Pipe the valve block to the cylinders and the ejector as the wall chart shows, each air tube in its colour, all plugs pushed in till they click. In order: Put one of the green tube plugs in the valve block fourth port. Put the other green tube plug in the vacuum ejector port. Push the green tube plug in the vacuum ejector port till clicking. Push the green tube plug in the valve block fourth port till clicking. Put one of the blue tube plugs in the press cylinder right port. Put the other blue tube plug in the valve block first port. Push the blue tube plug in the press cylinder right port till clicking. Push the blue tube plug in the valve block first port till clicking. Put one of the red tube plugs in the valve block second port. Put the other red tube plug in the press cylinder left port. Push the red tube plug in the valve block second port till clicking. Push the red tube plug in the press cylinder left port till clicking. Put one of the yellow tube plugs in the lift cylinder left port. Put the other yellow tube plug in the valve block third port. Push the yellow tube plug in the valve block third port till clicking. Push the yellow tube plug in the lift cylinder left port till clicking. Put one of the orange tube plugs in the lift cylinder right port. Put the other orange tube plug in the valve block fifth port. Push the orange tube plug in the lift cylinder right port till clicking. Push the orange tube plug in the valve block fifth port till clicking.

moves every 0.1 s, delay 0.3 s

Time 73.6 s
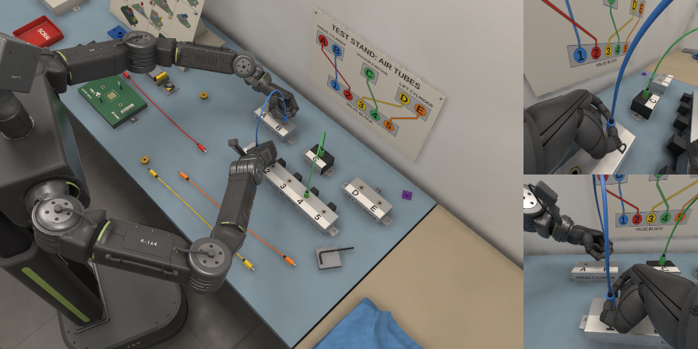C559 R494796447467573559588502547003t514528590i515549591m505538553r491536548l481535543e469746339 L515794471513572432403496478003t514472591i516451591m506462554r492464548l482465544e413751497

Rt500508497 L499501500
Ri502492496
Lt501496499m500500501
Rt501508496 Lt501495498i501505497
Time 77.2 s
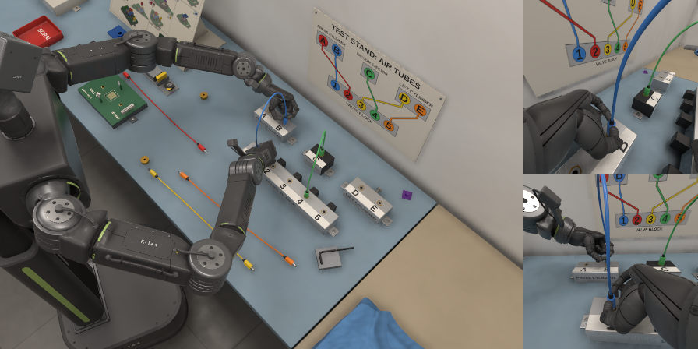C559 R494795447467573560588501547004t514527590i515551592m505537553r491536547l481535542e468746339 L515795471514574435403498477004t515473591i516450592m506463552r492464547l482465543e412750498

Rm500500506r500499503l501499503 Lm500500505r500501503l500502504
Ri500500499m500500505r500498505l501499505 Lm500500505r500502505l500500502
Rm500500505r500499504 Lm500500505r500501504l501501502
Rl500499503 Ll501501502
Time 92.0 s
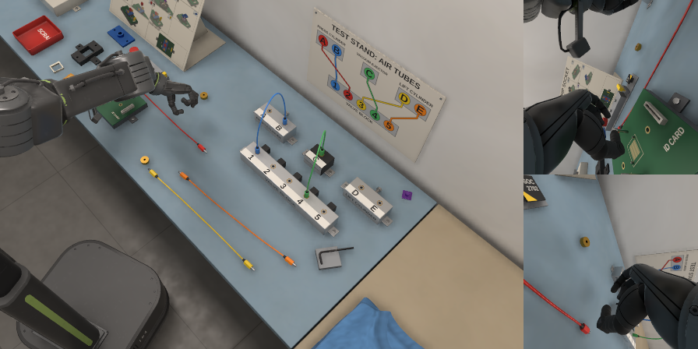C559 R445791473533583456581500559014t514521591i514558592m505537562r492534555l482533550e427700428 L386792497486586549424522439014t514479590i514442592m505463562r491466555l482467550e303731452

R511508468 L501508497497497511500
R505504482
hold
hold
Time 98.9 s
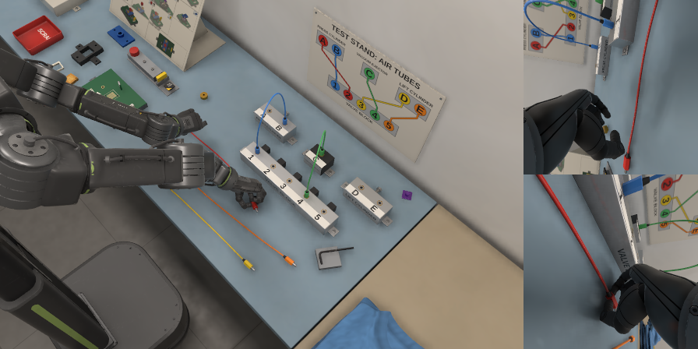C559 R492811408523583449591500540002t515529590i515549591m506538552r491535547l482535543e457710379 L444797467478583551408500460014t514479590i514442592m505463562r491466555l482467550e364730449

R485496521500485500500m500500501r500500501 L457499544501482500500
R486496521500485500500t500503499m500500502l500500501 L459499544501485500500
R487496519500487500500 L463499540501490500500e478495519
R489496516500489500500 L469499534
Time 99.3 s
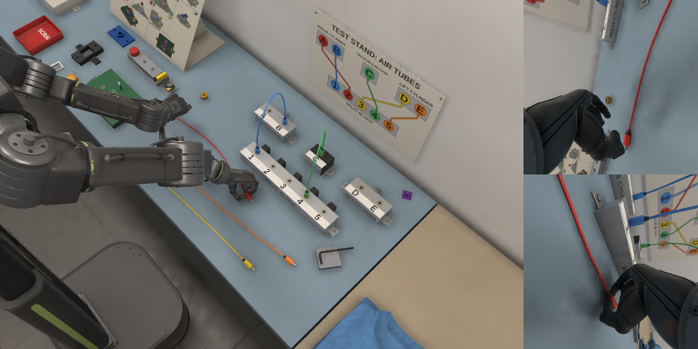C559 R488810415530583453584500554003t514528590i515549591m506538552r491536547l482535543e457710379 L430797481467583545419500442014t514479590i514442592m505463562r491466555l482467550e357731454

R492497510 L479499522
R495499505501496500500 L489499511500499500500
hold
hold
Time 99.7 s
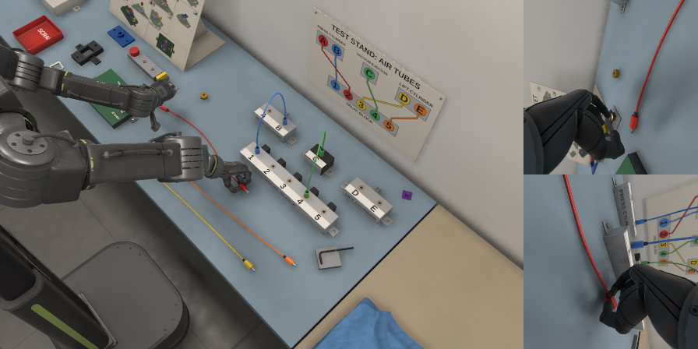C559 R484808421537583458575500566003t514528590i515549591m506538554r491536548l482535544e457709381 L419797493463583542426500433014t514479590i514442592m505463562r491466555l482467550e348730459

hold
R500499499500500500500
L500504500500497500500
L502511500500491500500
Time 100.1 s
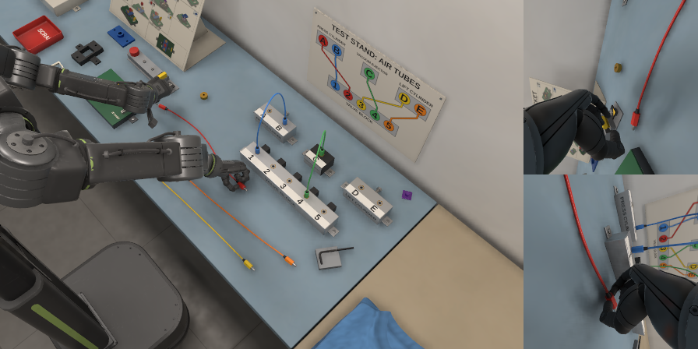C559 R484809422538583459574500567003t514528590i515549591m506538554r491536548l482535544e457709382 L417797495463583541426500433014t514479590i514442592m505463562r491466555l482467550e346729461

L503519500500485500500
L505524500500481500500
L504524499500482500500
L504521499500486500500
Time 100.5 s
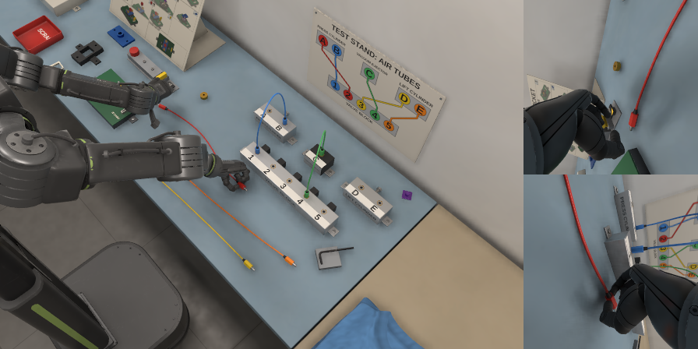C559 R484808422538583459574500567003t514528590i515549591m506538554r491536548l482535544e457709382 L417799495460583539430500429014t514479590i514442592m505463562r491466555l482467550e348730460

R499499499 L501518499500490500500
L501516499
L499512499500497500500
L500507499
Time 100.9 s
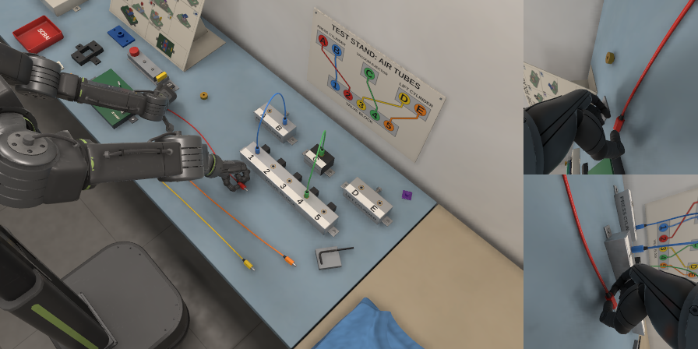C559 R484808422538583459574500567003t514528590i515549591m506538554r491536548l482535544e457709382 L419807495453583531445500417014t514479590i514442592m505463562r491466555l482467550e361729454

L499503499
L499503499500500500500t500498501i500502501
L499502499t501496501i501504501
hold
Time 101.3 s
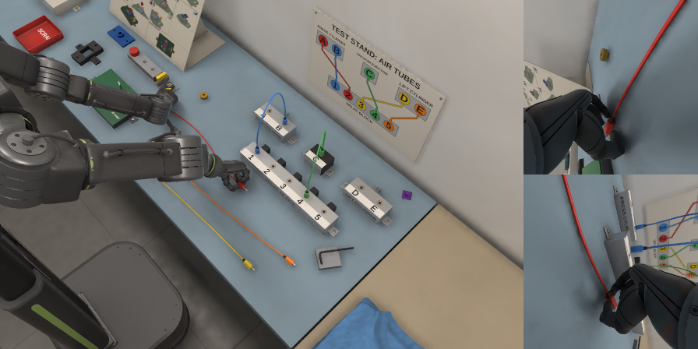C559 R484808422538583459574500567003t514528590i515549591m506538554r491536548l482535544e457709382 L419811495452583529448500415014t514479590i514442591m505463562r491466555l482467550e368727451

Lt501496500i500505500
hold
Li500505500
Lt501498500
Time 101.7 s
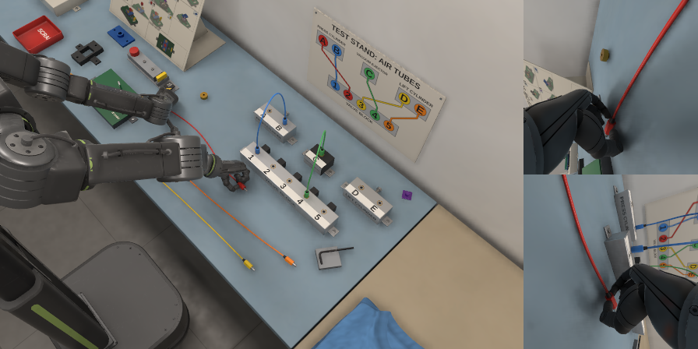C559 R484808422538583459574500567003t514528590i515549591m506538554r491536548l482535544e457709382 L419811495452583529448500414010t513476591i514444591m505463562r491466555l482467550e369727451

hold
Lt501498500i500504501
hold
Lt501498501
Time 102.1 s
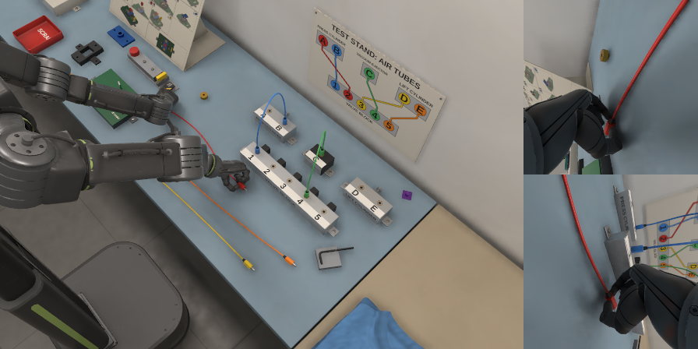C559 R484808422538583459574500567003t514528590i515549591m506538554r491536548l482535544e457709382 L419811495452583529448500415006t514474590i515447591m505463562r491466555l482467550e369727451

Li501504501
Lt501502500i500501500
Lt501499499i501503499
L497503499t501496497i501506497m500500497r500500498l501500498
Lt501493497i501508497
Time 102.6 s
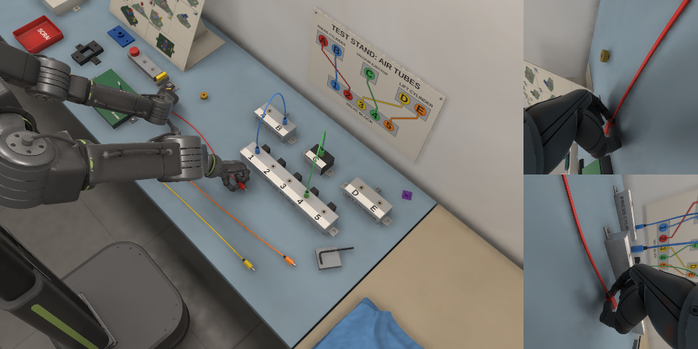C559 R484808422538583459574500567003t514528590i515549591m506538554r491536548l482535544e457709382 L419810495452583529448500415004t514472591i515448591m505463562r491466555l482467550e369727451

Li501507498r500500497
Lm500500497l501500498
Lr500500498
Lt502494498m500500497r500500498l500500498
